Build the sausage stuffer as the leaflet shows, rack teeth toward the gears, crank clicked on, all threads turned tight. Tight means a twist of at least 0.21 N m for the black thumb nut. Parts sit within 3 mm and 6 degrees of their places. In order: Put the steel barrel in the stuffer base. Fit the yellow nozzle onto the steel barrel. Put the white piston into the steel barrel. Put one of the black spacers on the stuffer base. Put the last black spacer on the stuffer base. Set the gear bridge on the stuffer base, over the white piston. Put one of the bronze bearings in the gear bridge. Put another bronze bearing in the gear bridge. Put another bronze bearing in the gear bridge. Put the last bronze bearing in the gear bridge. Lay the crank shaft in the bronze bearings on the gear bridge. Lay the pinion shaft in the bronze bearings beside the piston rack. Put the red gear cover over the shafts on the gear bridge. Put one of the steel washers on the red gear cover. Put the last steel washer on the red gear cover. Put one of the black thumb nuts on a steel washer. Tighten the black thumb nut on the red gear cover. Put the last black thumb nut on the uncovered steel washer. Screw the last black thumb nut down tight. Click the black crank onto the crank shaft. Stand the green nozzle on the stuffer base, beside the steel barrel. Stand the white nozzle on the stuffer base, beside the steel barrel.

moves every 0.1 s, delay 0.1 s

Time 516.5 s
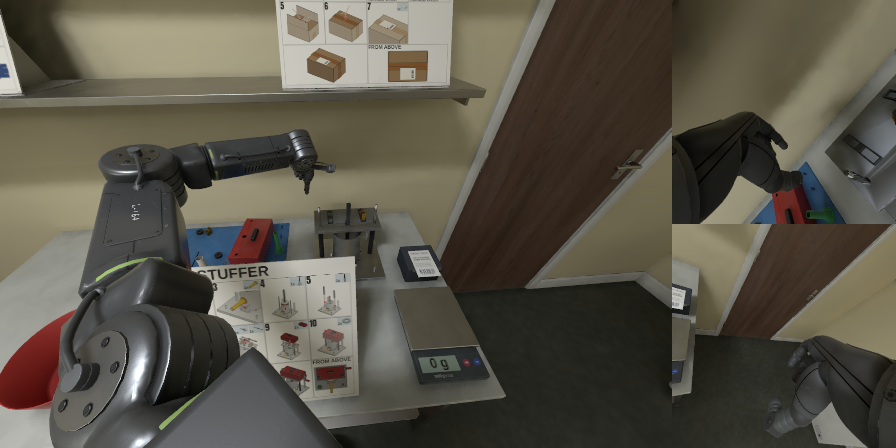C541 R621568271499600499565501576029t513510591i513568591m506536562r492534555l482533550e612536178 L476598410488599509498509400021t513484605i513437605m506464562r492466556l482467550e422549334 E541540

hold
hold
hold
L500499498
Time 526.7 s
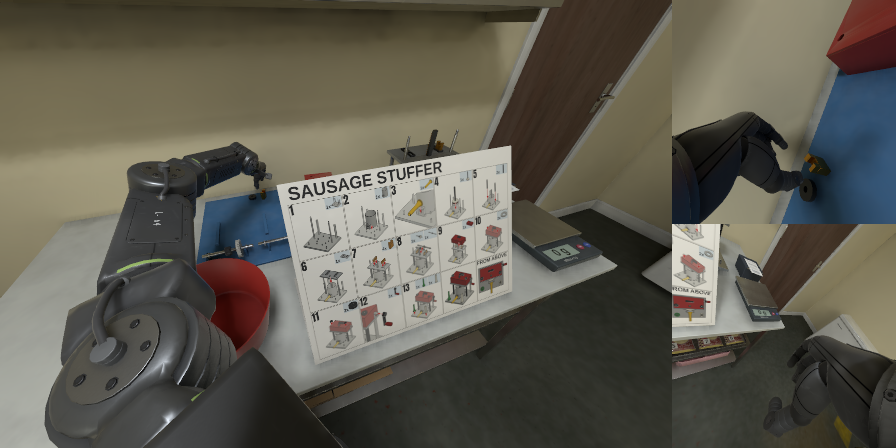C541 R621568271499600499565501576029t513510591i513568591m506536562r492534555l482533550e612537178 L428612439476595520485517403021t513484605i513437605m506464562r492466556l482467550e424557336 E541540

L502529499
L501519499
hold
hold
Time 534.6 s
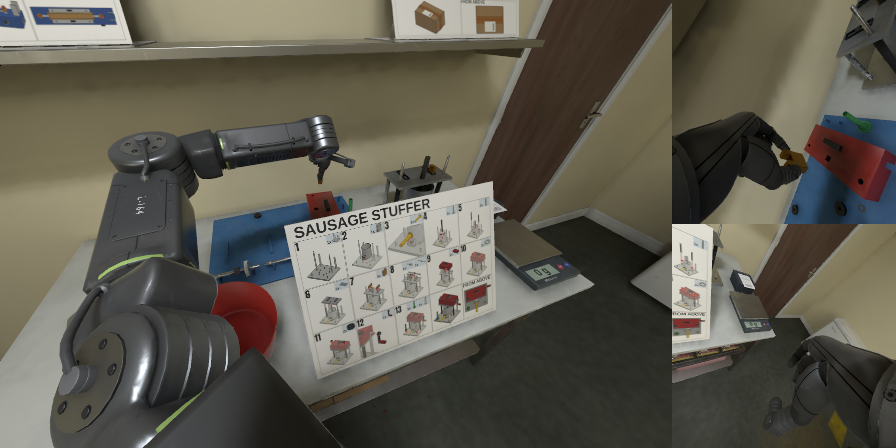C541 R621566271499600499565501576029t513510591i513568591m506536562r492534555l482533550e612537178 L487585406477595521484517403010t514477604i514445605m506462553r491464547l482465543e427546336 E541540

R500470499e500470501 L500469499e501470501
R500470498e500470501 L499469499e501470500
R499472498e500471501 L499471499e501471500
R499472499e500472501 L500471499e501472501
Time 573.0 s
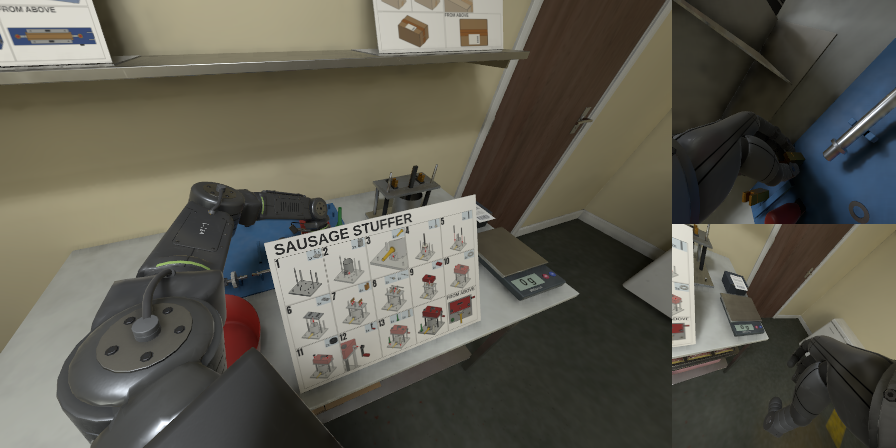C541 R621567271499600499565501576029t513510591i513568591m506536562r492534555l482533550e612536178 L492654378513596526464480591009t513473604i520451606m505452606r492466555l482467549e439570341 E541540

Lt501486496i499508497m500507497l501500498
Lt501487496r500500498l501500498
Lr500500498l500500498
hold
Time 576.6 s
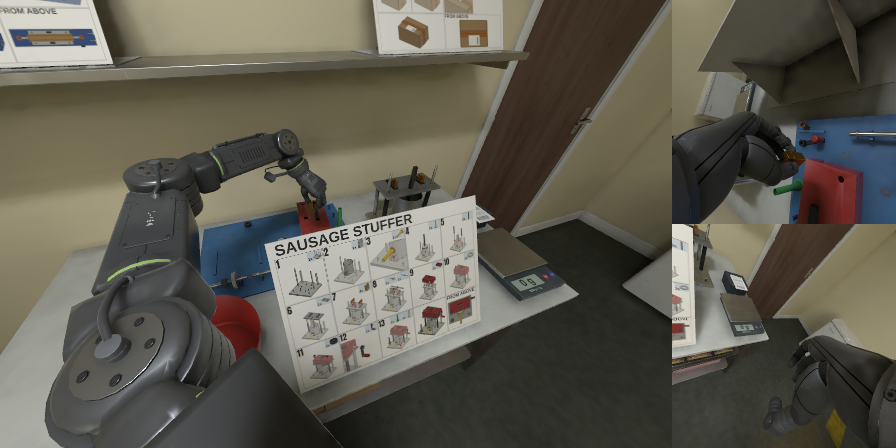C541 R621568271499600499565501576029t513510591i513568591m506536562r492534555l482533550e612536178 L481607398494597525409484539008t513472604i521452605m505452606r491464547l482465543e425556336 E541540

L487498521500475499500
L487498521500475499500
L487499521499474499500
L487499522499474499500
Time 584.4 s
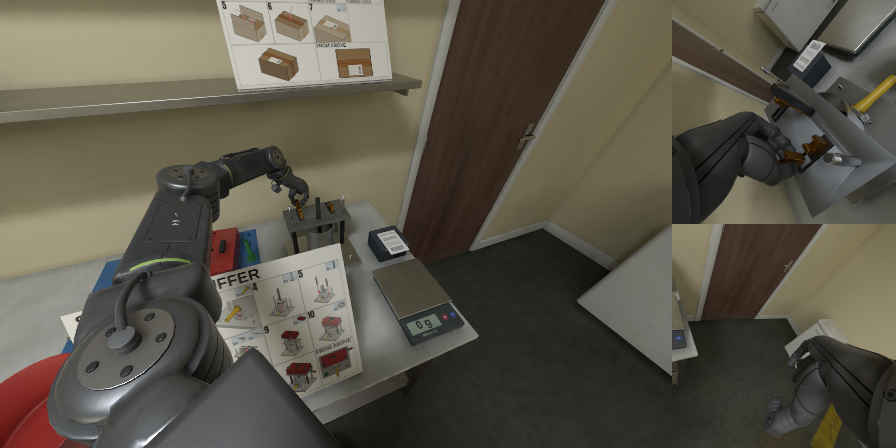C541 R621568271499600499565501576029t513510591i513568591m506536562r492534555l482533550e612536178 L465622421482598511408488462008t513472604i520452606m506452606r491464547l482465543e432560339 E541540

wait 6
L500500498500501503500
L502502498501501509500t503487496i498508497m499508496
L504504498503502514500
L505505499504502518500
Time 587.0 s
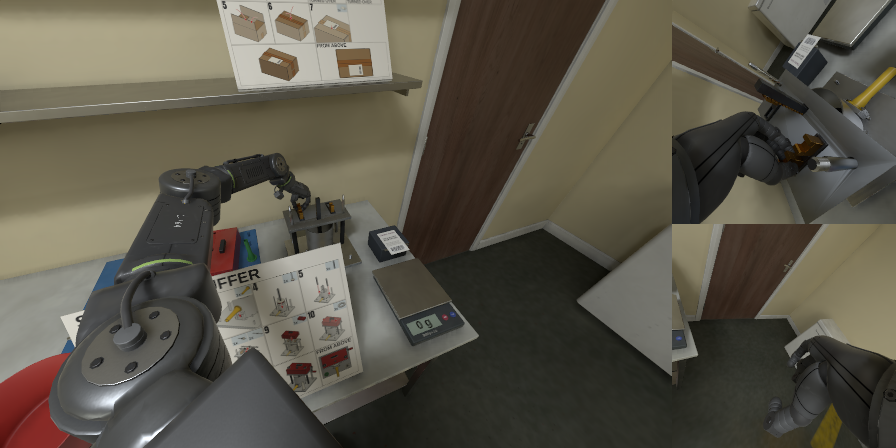C541 R621568271499600499565501576029t513510591i513568591m506536562r492534555l482533550e612536178 L466627420481597514408488464007t513473605i520453606m505452605r491464547l482465543e432562339 E541540

hold
hold
hold
hold
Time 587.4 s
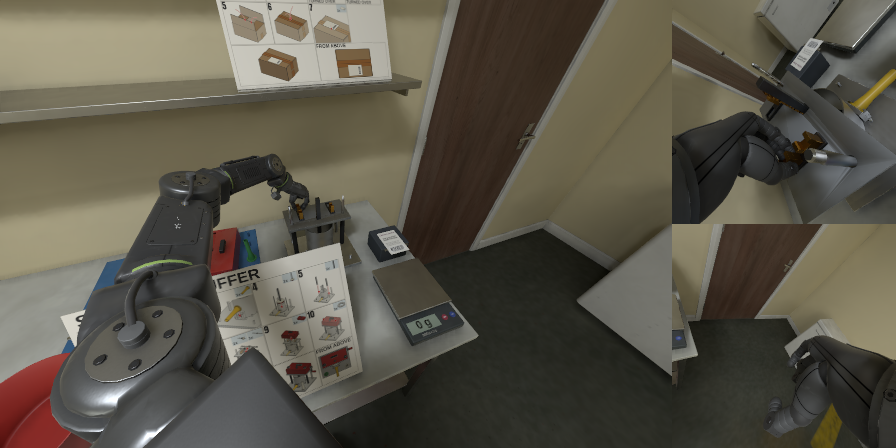C541 R621568271499600499565501576029t513510591i513568591m506536562r492534555l482533550e612536178 L465627421485598514407491464007t513472605i520453606m505452605r491464547l482465543e432563339 E541540

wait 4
Lt501488496i499506498
Lt500495499i500502499m500502499
Lt500501500i500499500m500499500
Lm500499500
Lt500502500i500498500m500499500
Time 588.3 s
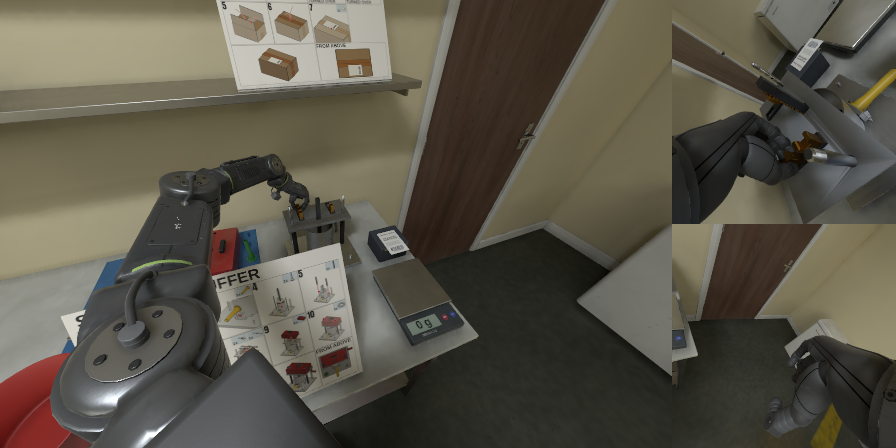C541 R621568271499600499565501576029t513510591i513568591m506536562r492534555l482533550e612536178 L465627421485598514407491464009t512473605i520451606m505451606r491464547l482465543e432563339 E541540

L500500499t500502500i500498500m500498500
Lt500504500i500495500m500495500
Li500494500m500493500r500501504l501502502
Lr500501503l500502504
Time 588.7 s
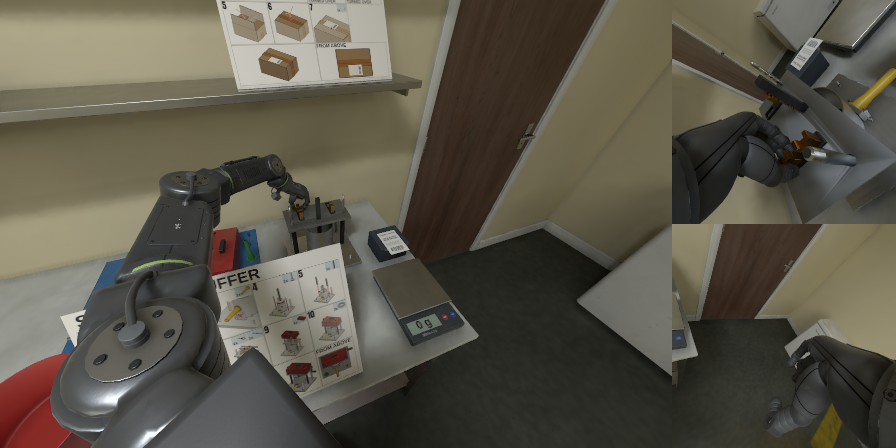C541 R621568271499600499565501576029t513510591i513568591m506536562r492534555l482533550e612536178 L465627421484598514407491464015t512476605i520449606m505449606r491464547l482465543e432563339 E541540

Lm500498500r501502504
Lr500501504l500500502
Ll501500501
Lt500499500r500499503l501500501
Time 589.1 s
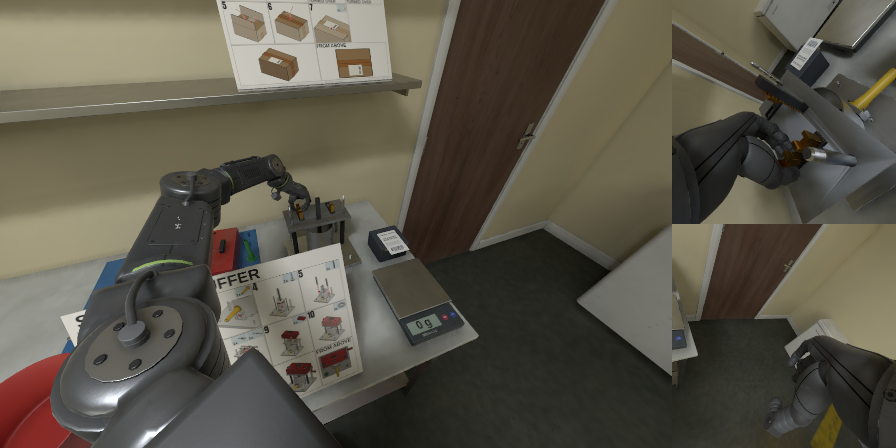C541 R621568271499600499565501576029t513510591i513568591m506536562r492534555l482533550e612536178 L465627421484598514407491464022t512478605i520444606m505444606r492466552l482467547e432563339 E541540

Lr500500502l500500501
Ll500500501
Ll500500501
Ll500500501
Ll500500502
hold
Ri500500501
Rt500498505i500504507m499501507
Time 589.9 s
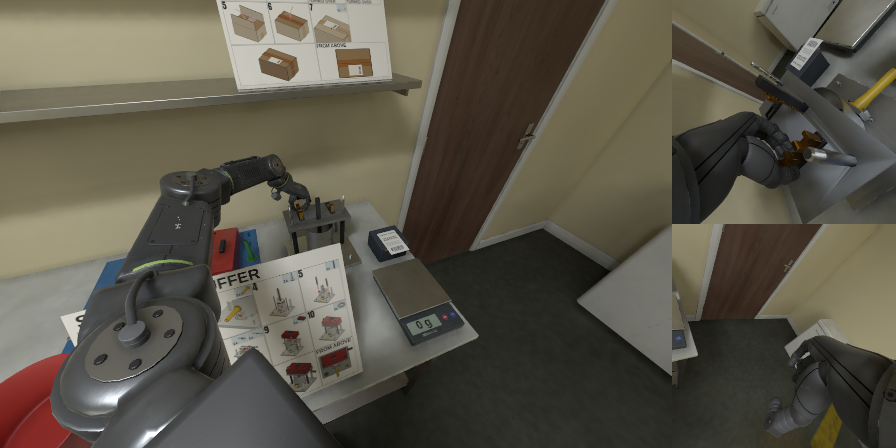C541 R621568271499600499565501576029t513510591i513568591m506536562r492534555l482533550e612536178 L465627421484598514407491464021t512477605i520444606m505444606r492466555l482467550e432563339 E541540

Rt502492511i502512512m499506523
Rt501485512i504518511m499528538
Rt500483508i504516505m501548534
Rt500488502i503505501m502542518
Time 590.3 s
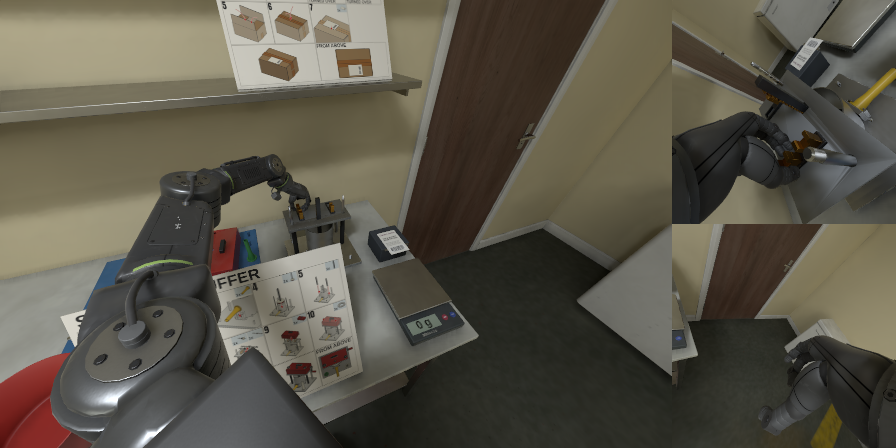C541 R621568271499600499565501576057t515499603i516586604m505550595r492534555l482533550e612536178 L465627421484598514407491464021t512477605i520444606m505444606r492466555l482467550e432563339 E541540

Rt498494500i503501500m500528504
Rt498498499m500512499
hold
R499499500500498499500t500506501i501493501m500494500 L500495498
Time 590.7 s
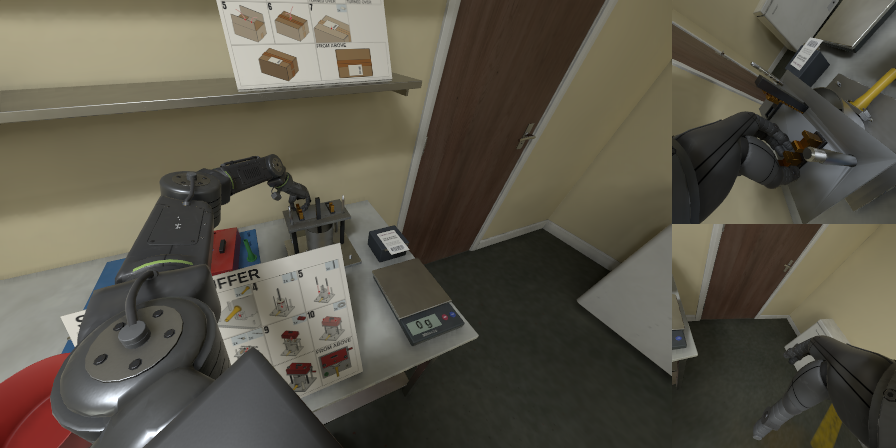C541 R621568271499600499565501576081t513490603i519589604m505588605r492534555l482533550e612536178 L465627421484598514407491464021t512477605i520444606m505444606r492466555l482467550e432563339 E541540

R498496504501494498500t500511501i500488501m500488500 L500486498e499492501
R497493510501489496500t500512501i500488500m500488500 L501474498500499499500e495486498
R496490515502483495500i500489500m500488500 L505461497501498498500
R495488519503479493500t500504499i500489500m500488500 L511452495503495497500
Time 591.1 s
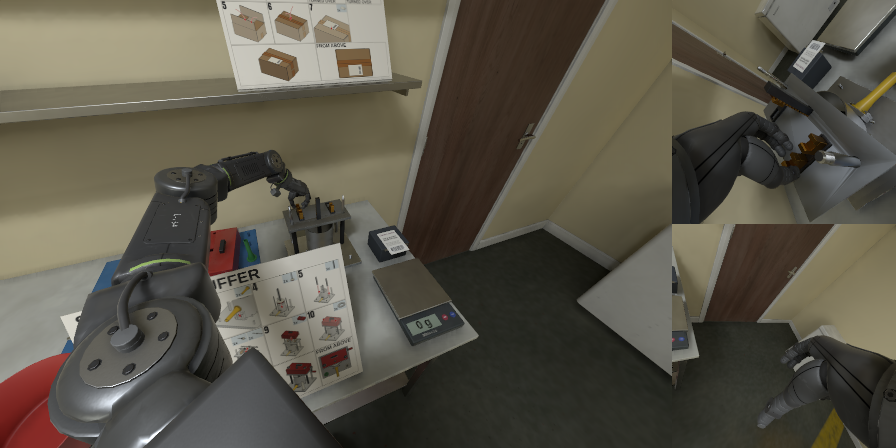C541 R621567273502600500559499581062t513502606i519576605m505577605r492534555l482533550e612535178 L465623421485598514407491463021t512477605i520444606m505444606r492466555l482467550e431561339 E541540

R495487521503477493500t500504498i500488500m500488500 L521447493505489495500
R494487521503476492500t500509500i500489500m500488500 L530446488506485494500
R495487522503476492500t500512500i500495500m500495500 L538449481505483494500
R495487522504476492500t500512500i500495500m500495500 L543454473503484495500
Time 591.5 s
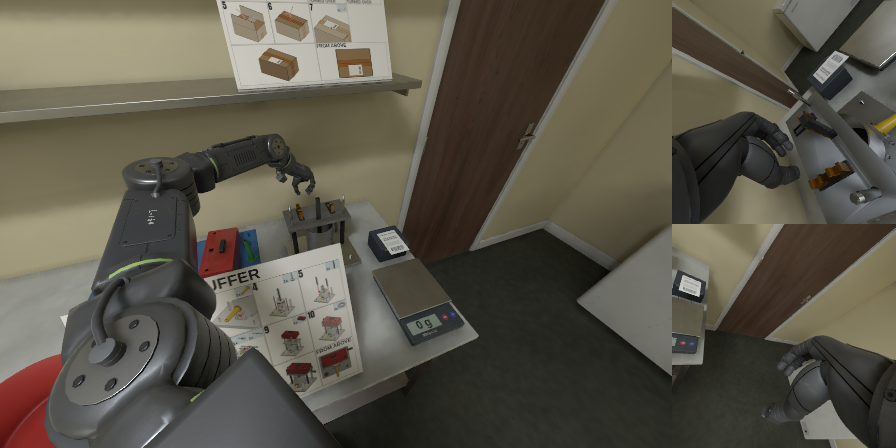C541 R619562280510599504536493593040t513509605i520562606m505562605r492534555l482533550e612534182 L472606419488598517412497452021t512477605i520444606m505444606r492466555l482467550e425555336 E541540

R495487522504476493500t500505500i500498500m500499500 L545462464499486497500
R495487522504475493500t501513497i499490498m500490497r500500499l500500499 L545469457496489499500
R494487522503475492500t500502500i500499500m500498500r500499500l500500501e501495516 L543475452493492500500e503488501
R494487522503476492500t500507498i500496499m500497499l501500500 L541476449493495501500
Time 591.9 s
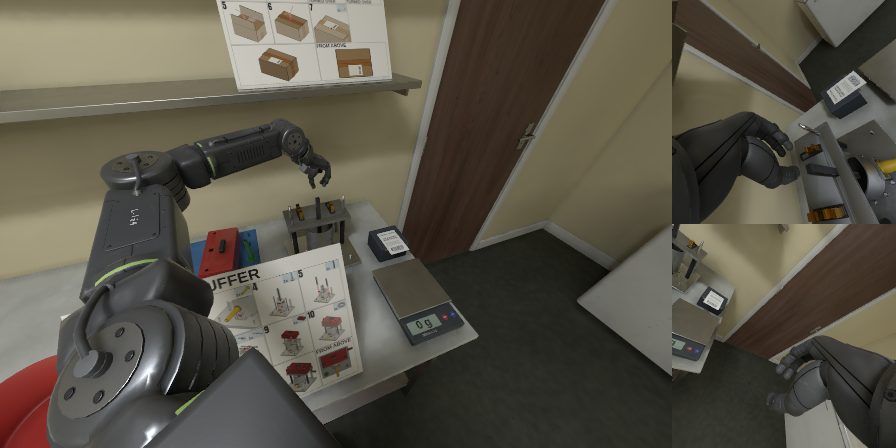C541 R618558288516598510509488599021t513522604i519555605m505556604r492534555l482533549e613534186 L486594407488598515420499440021t512477605i520444606m505444606r492466555l482467550e421552334 E541540

R494487522503476492500t499498501i501503501m500503501r500500501l500500501 L539474448
R495488521503477493500t500499501 L538470448499499500500
R496489518503480494500 L536465449502499498500
R497491513503484495500 L534464449503497496500
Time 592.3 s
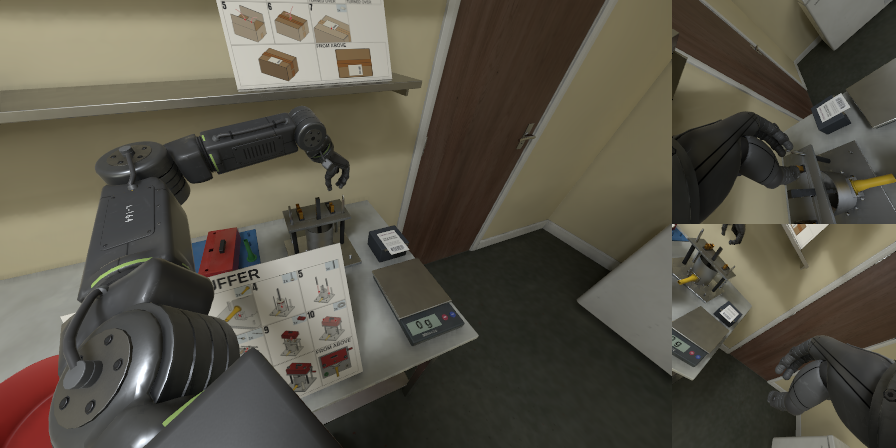C541 R616554296520596518482486597024t513521604i520557605m505557605r492534556l482533550e613532192 L499586391487599511422497437021t512477605i520444606m505444606r492466555l482467550e422549334 E541540

R498494507i500501500 L532465447501494494500
L531469445498492494500e510485503
L530471443493490493500e514481504
L528475445490490493500
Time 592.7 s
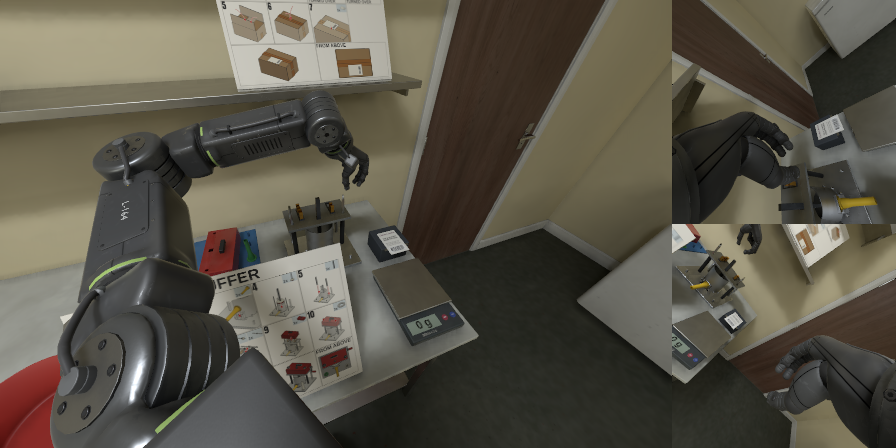C541 R616552299522595522470485594025t513521605i520558606m505558605r492534556l482533550e614533196 L510575375492599512427503432021t512477605i520444606m505444606r492466555l482467550e423545334 E541540

L524479452489491493500
L518484463490493494500e513483502
L511490476e508486500
L505495488496498498500
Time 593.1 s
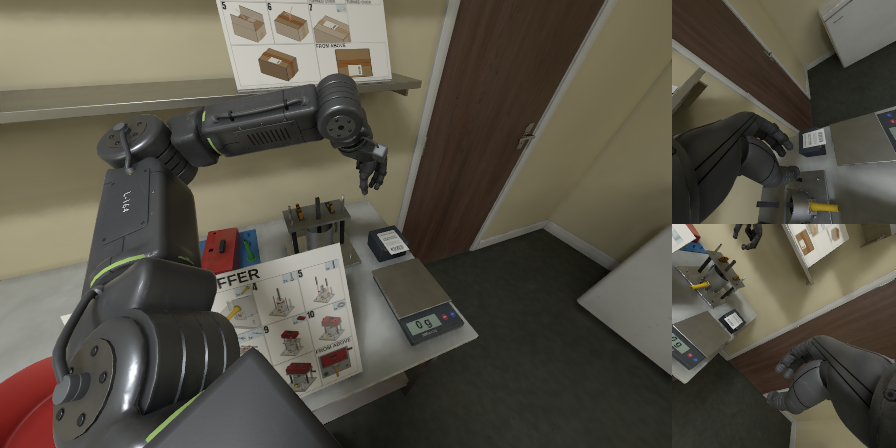C541 R616553299522595522470485594025t513521605i520558606m505558605r492534556l482533550e614533196 L517568360499600502434500425021t512477605i520444606m505444606r492466555l482467550e427540335 E541540

L501498495
L499499498
hold
hold
B501499506
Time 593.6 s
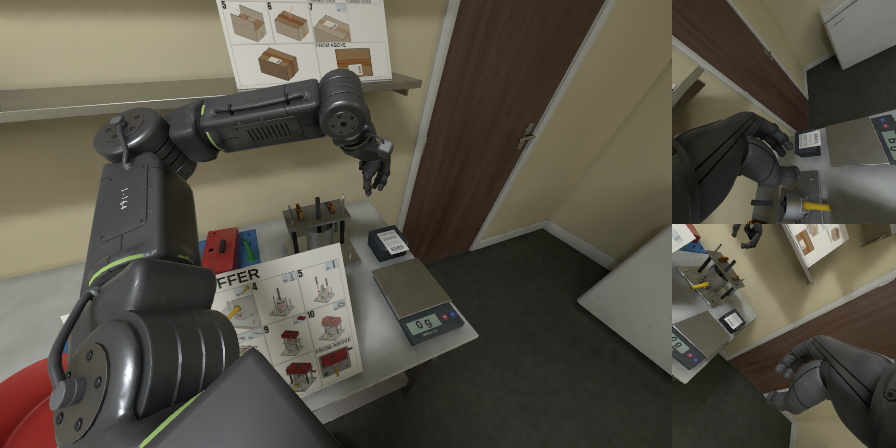C541 R616552299522595522470485594025t513521605i520558606m505558605r492534556l482533550e614533196 L518568358500600499435499424021t512477605i520444606m505444606r492466555l482467550e428537335 E541540

B503497518
B505495533
B507493546
B508491557
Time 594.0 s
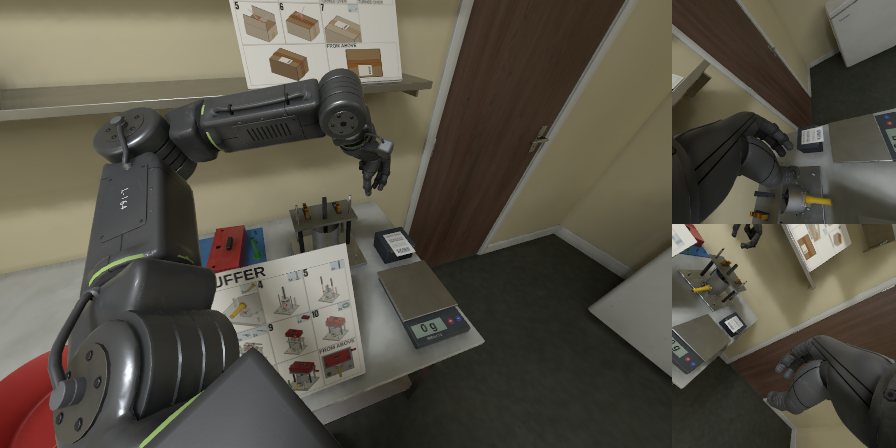C540 R616552299522595522470485594025t513521605i520558606m505558605r492534556l482533550e614533196 L518567358500600499435499424021t512477605i520444606m505444606r492466555l482467550e428537335 E541540

B510490566
B511489572
B511489574
B511490572
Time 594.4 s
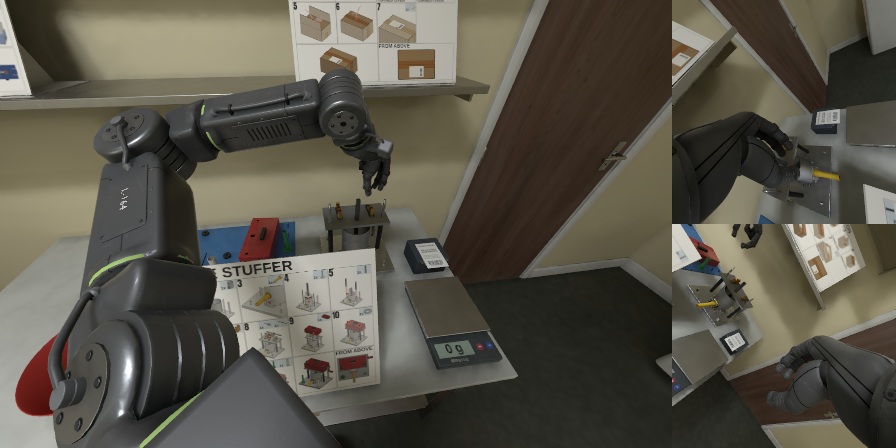C541 R616552299521595522470485594025t513521605i520558606m505558605r492534556l482533550e614533196 L518568358500600499435499424021t512477605i520444606m505444606r492466555l482467550e428537335 E541540

B510490568
B509491560
B508492550
R499499498 B506494537
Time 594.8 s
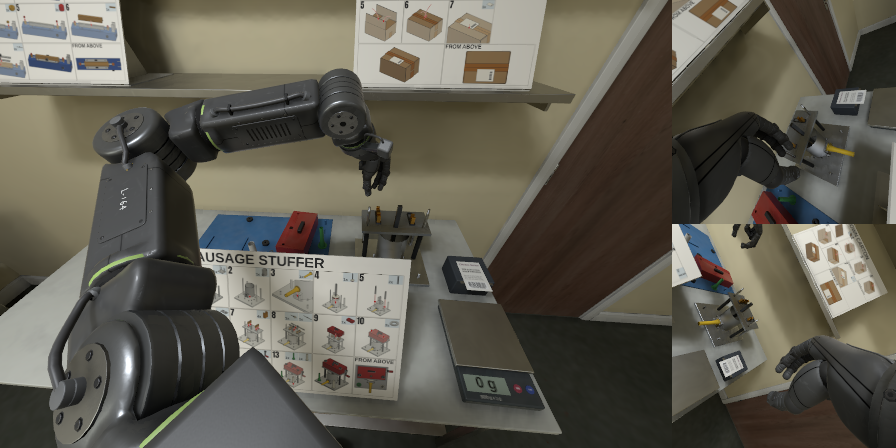C541 R616553299521595522470485594025t513521605i520558606m505558605r492534556l482533550e614533196 L518568358500600499435499424021t512477605i520444606m505444606r492466555l482467550e428537335 E541540

B503497523
B501499510
B501498510
B501495522
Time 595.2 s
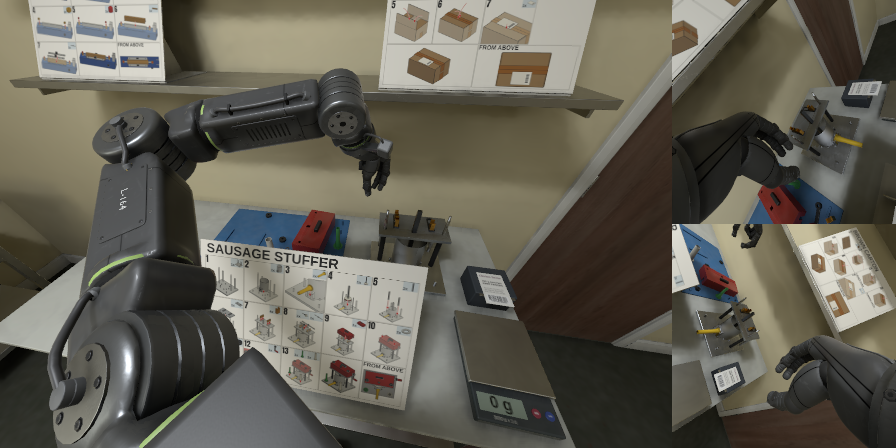C541 R616553299521595522470485594025t513521605i520558606m505558605r492534556l482533550e613533196 L518568358500600499435499424021t512477605i520444606m505444606r492466555l482467550e428537335 E541540

B502492538
B503490550
B504488560
B505487568
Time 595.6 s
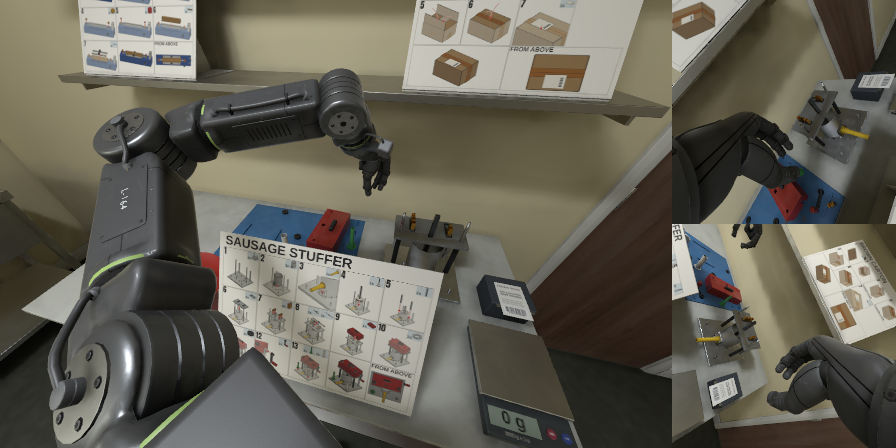C541 R616552299522595522470485594025t513521605i520558606m505558605r492534556l482533550e614533196 L518568358500600499435499424021t512477605i520444606m505444606r492466555l482467550e428537335 E541540

B505486573
B505485574
B505486572
B504487567
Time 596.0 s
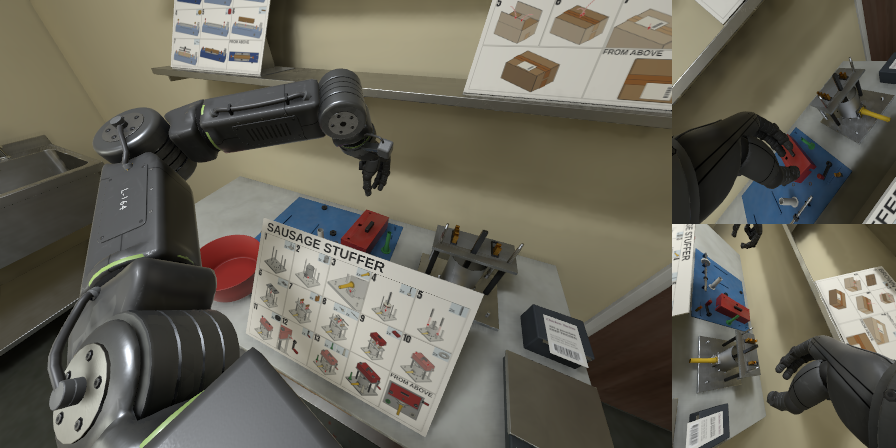C541 R616552299522595522470485594025t513521605i520558606m505558605r492534556l482533550e614533196 L518568358500600499435499424021t512477605i520444606m505444606r492466555l482467550e428537335 E541540

B504488559
B503490548
B502493535
B501496521
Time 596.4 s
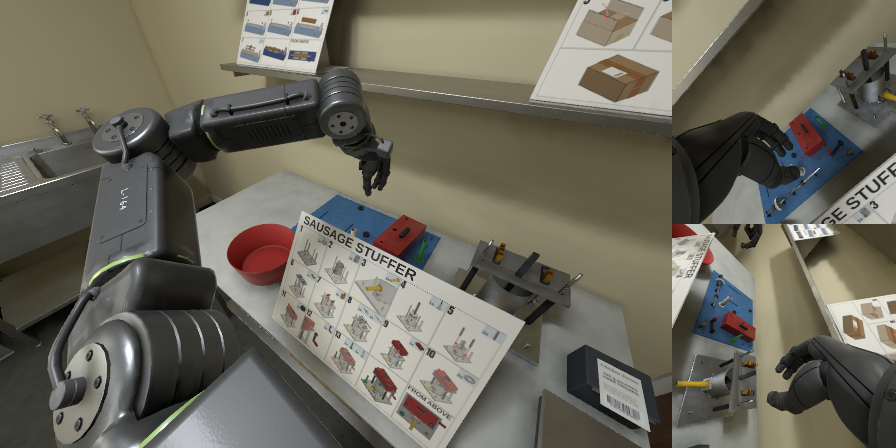C541 R616552299522595522470485594025t513521605i520558606m505558605r492534556l482533550e614533196 L518568358500600499435499424021t512477605i520444606m505444606r492466555l482467550e428537335 E541540

B501498510
B500498511
B499496523
B498492538
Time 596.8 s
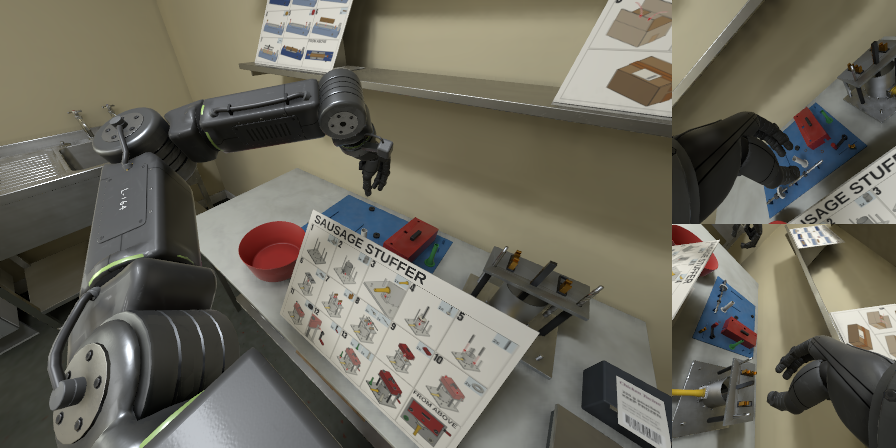C541 R616552299522595522470485594025t513521605i520558606m505558605r492534556l482533550e614533196 L518568358500600499435499424021t512477605i520444606m505444606r492466555l482467550e428537335 E541540

B498489551
B498487561
B498486568
B498485573
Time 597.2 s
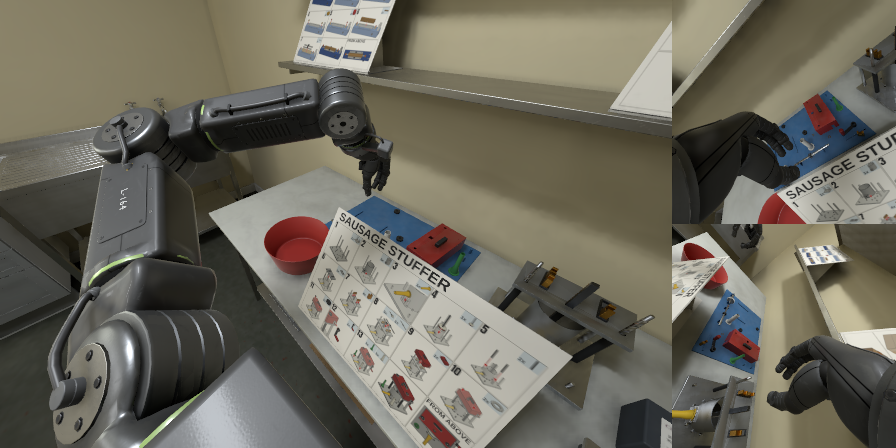C541 R616552299522595522470485594025t513521605i520558606m505558605r492534556l482533550e614533196 L518568358500600499435499424021t512477605i520444606m505444606r492466555l482467550e428537335 E541540

B498485575
B498486572
B498487567
B498488559
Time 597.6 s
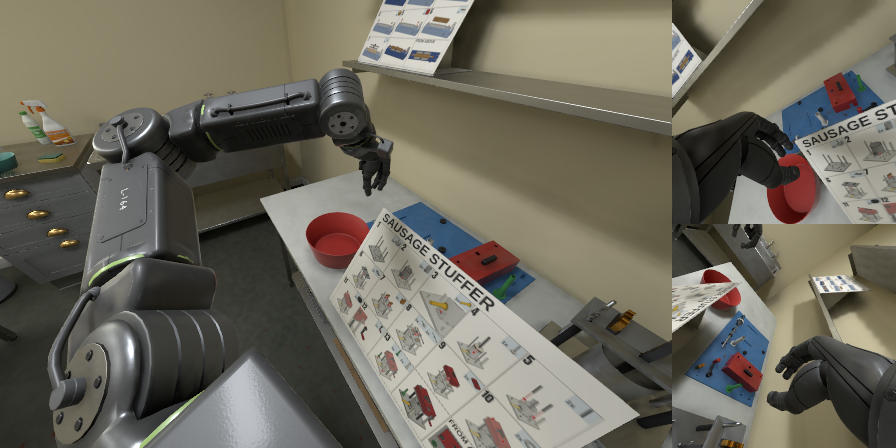C541 R616552299521595522470485594025t513521605i520558606m505558605r492534556l482533550e614533196 L518568358500600499435499424021t512477605i520444606m505444606r492466555l482467550e428537335 E541540

B499490549
B499492536
B499495522
hold
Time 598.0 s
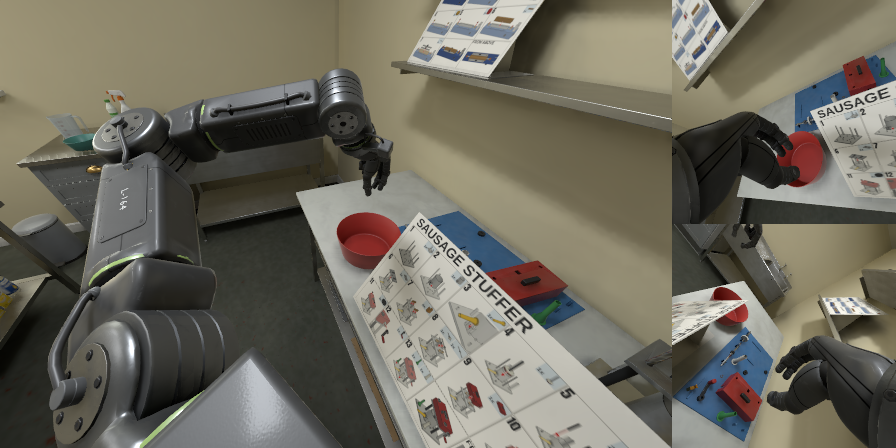C541 R616552299522595522470485594025t513521605i520558606m505558605r492534556l482533550e614533196 L518568358500600499435499424021t512477605i520444606m505444606r492466555l482467550e428537335 E541540

hold
hold
hold
hold
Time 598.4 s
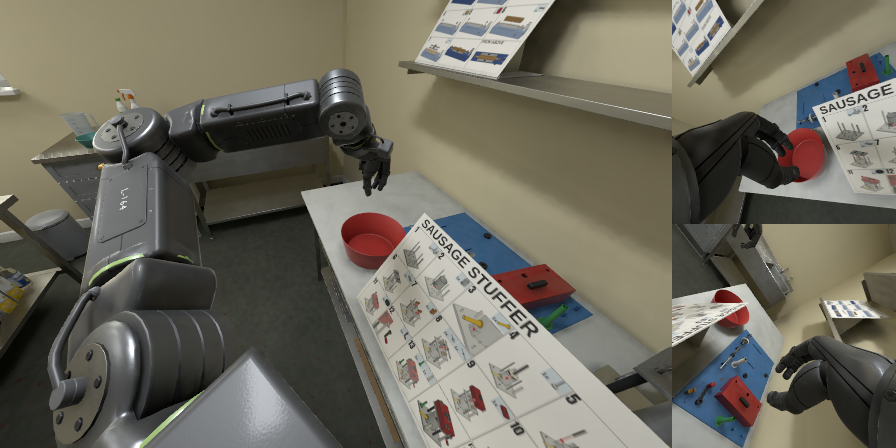C541 R616552299522595522470485594025t513521605i520558606m505558605r492534556l482533550e614533196 L518568358500600499435499424021t512477605i520444606m505444606r492466555l482467550e428537335 E541540

hold
R499501498 L499501499
R499506499e500507502 L499506499e501506501
R499513499e500514502 L499513499e501513501
R500520499e500521502 L500520499e502520501
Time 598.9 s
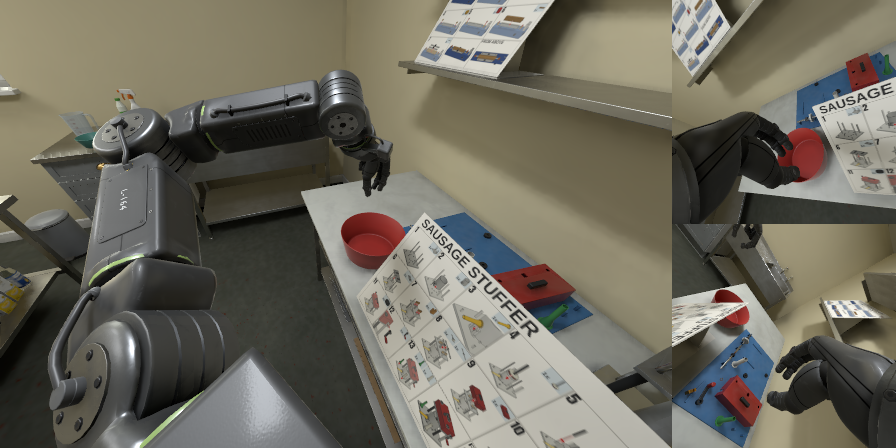C541 R616553299522595522470485594025t513521605i520558606m505558605r492534556l482533550e614532196 L518568358500600499435499424021t512477605i520444606m505444606r492466555l482467550e428537335 E541540

R500527499e500526501 L500527499e501525501
R500532499e501529501 L500531499e501529501
R499531499e501529501 L499531499e501529501
R499528499e500528501 L499528499e501527501
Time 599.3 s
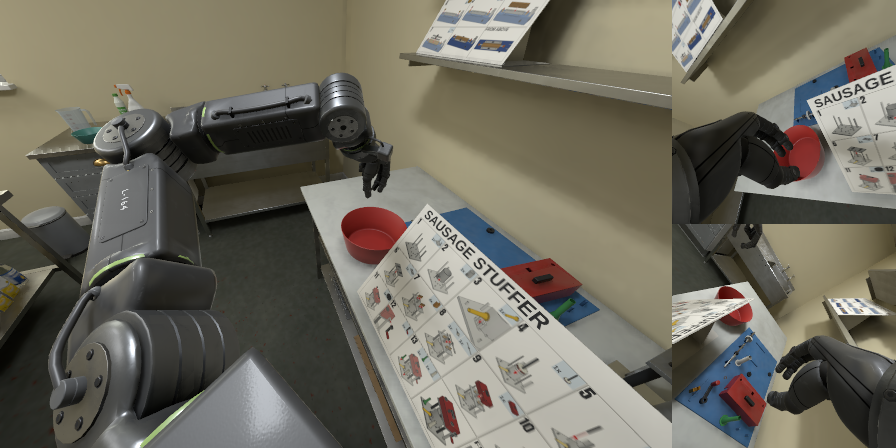C541 R616554299521595522470485594025t513521605i520558606m505558605r492534556l482533550e614532196 L518569358500600499435499424021t512477605i520444606m505444606r492466555l482467550e428537335 E541540

R499526499e500527501 L499527498e501527500
R499527498e500528501 L499527498e501527500
R499528498e500528501 L500527498e501528501
R500526499e500528501 L500526499e502527501
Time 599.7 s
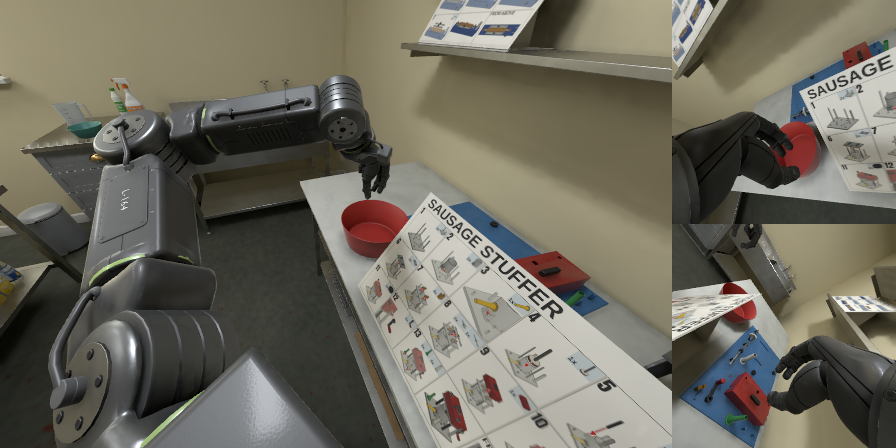C541 R616554299522595522470485594025t513521605i520558606m505558605r492534556l482533550e614532196 L518569358500600499435499424021t512477605i520444606m505444606r492466555l482467550e428537335 E541540

R500526499e500527502 L500526499e501527501
R500525499e500527502 L499525499e501526500
R499527499e500528501 L499527499e501527500
R499528499e500529501 L499528499e501528500
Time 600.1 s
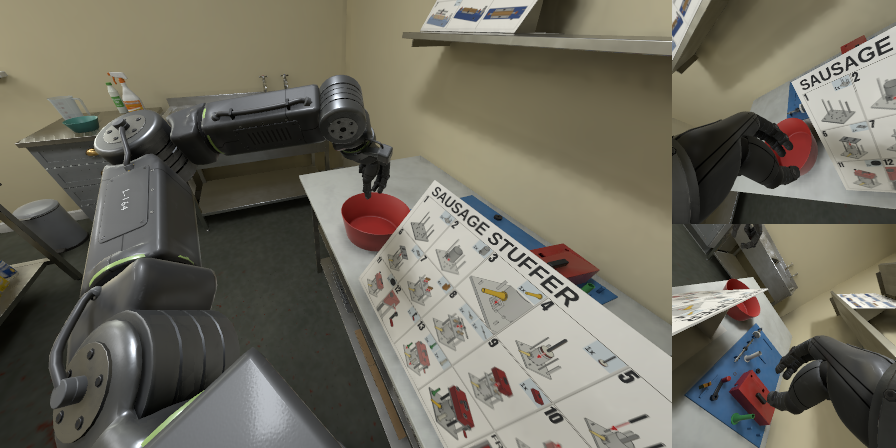C541 R616554299522595522470485594025t513521605i520558606m505558605r492534556l482533550e614532196 L518569358500600499435499424021t512477605i520444606m505444606r492466555l482467550e428537335 E541540

R499528499e500529501 L499528499e501529501
R499527499e500528501 L500527499e501528501
R499526499e500527501 L500526499e501527501
R500525499e500527501 L500525499e501526500
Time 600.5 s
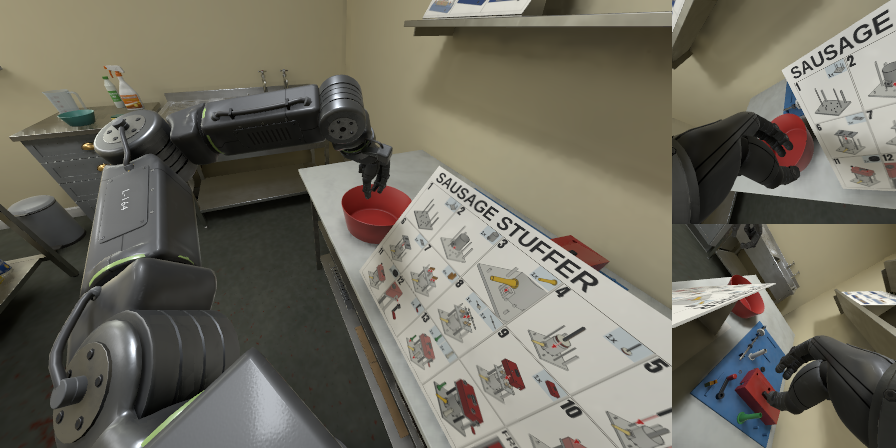C541 R616554299522595522470485594025t513521605i520558606m505558605r492534556l482533550e614532196 L518569358500600499435499424021t512477605i520444606m505444606r492466555l482467550e428537335 E541540

R500522499e499526502 L499522499e502526500
R500517499e499522502 L499517499e502522500
R499510499 L499510499
hold
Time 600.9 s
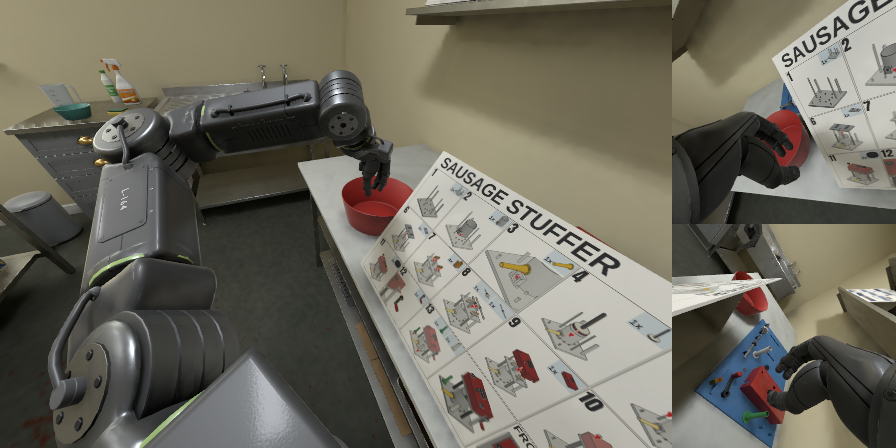C541 R616553299521595522471485594025t513521605i520558606m505558605r492534556l482533550e614532196 L518568358500600499435499424021t512477605i520444606m505444606r492466555l482467550e428537335 E541540

hold
hold
hold
R499510502501495499500
R498521507501490497500
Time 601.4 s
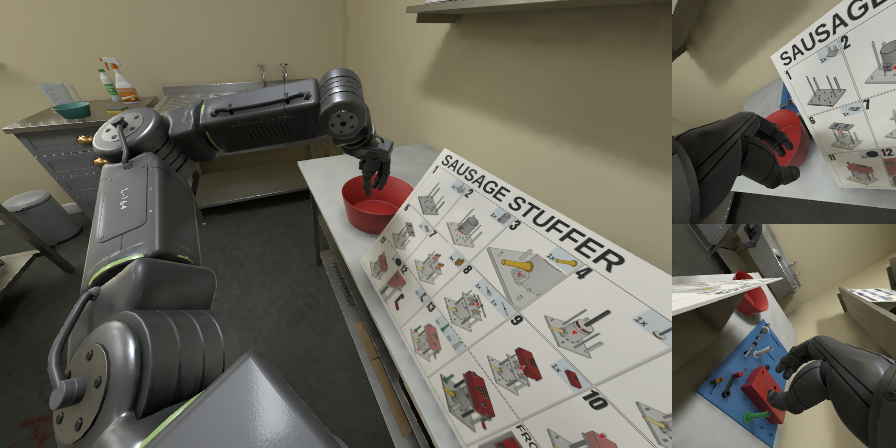C541 R616552299522595522470485594025t513521605i520558606m505558605r492534556l482533550e614533196 L518567358500600499435499424021t512477605i520444606m505444606r492466555l482467550e428537335 E541540

R497535512502484495500
R497543516502480493500
R497549517503478492500
R497551518503477492500
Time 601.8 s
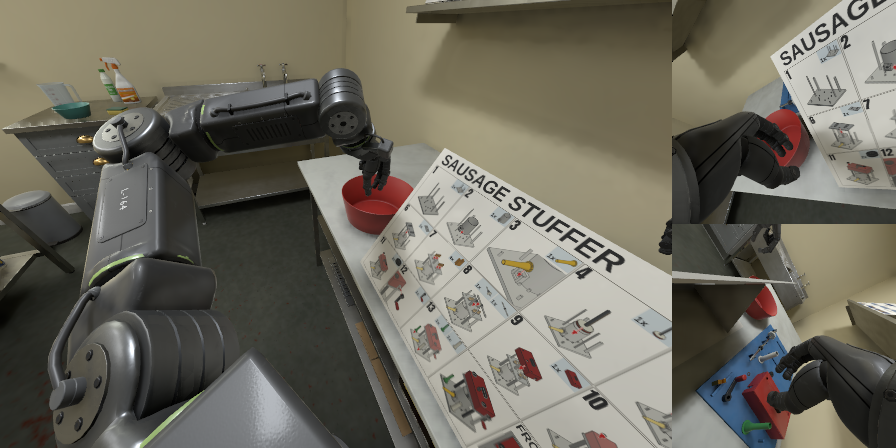C541 R615561303522594527456485589025t513521605i520558606m505558605r492534556l482533550e615537198 L518567358500600499435499424021t512477605i520444606m505444606r492466555l482467550e428537335 E541540

R497552518503476492500e504526519
R496552518503476492500
R496552519503476492500
R497552519503476492500
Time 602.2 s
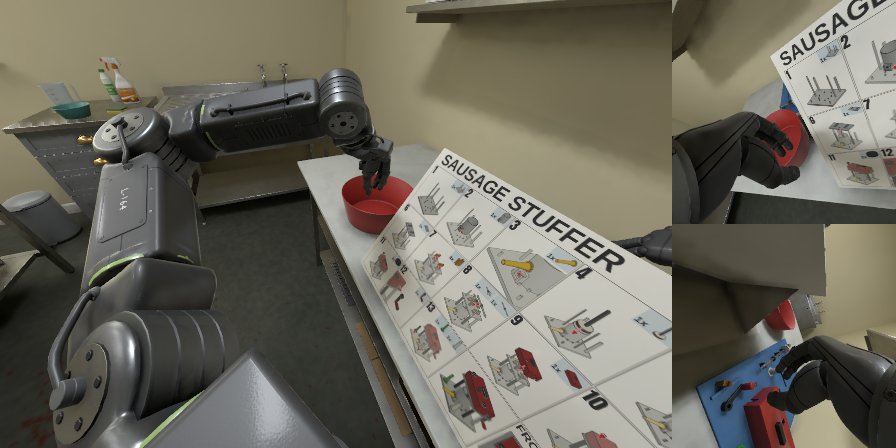C541 R614578309522591535433488574025t513521605i520558606m505558605r492534556l482533550e617546204 L518567358500600499435499424021t512477605i520444606m505444606r492466555l482467550e428537335 E541540

R497552519503476492500
R497552518503475492500
R496552518503475492500e493531533
R497551518503476492500e490530534
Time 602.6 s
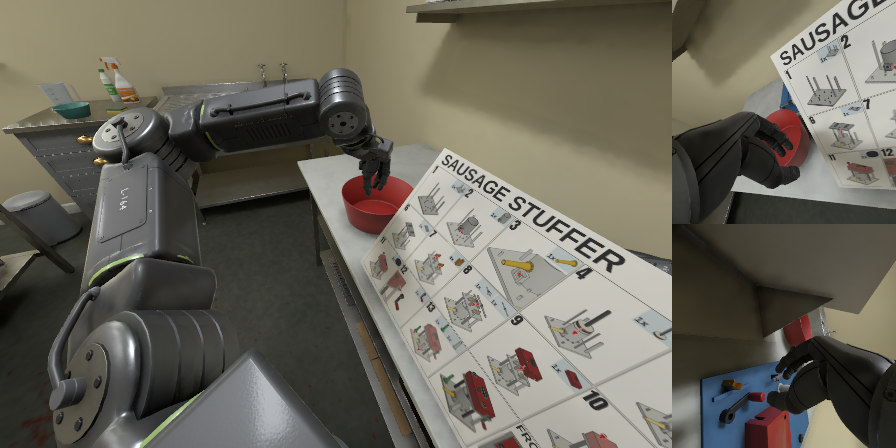C541 R613595316519588544415493552025t513521605i520558606m505558605r492534556l482533550e616557213 L518567358500600499435499424021t512477605i520444606m505444606r492466555l482467550e428537335 E541540

R497545516503479493500e489526532
R497537513502483494500e489522528
R498524508501489496500e492512521
Re495507511
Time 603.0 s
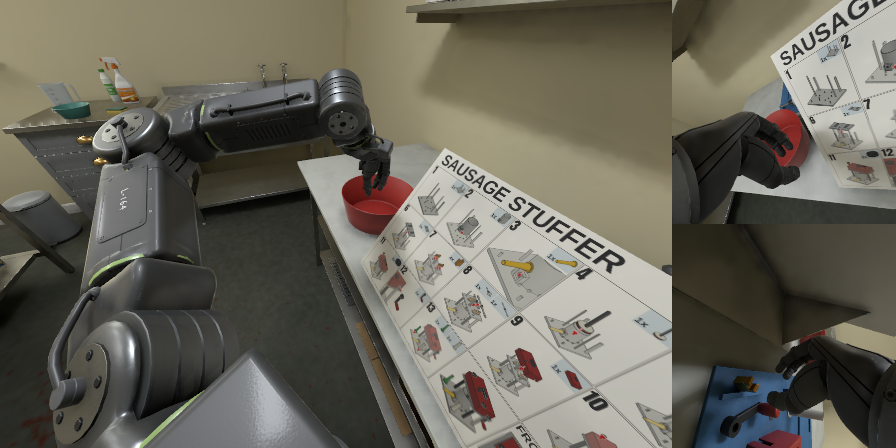C541 R613610322514585550405498530025t513521605i520558606m505558605r492534556l482533550e613566223 L518568358500600499435499424021t512477605i520444606m505444606r492466555l482467550e428537335 E541540

hold
hold
hold
hold
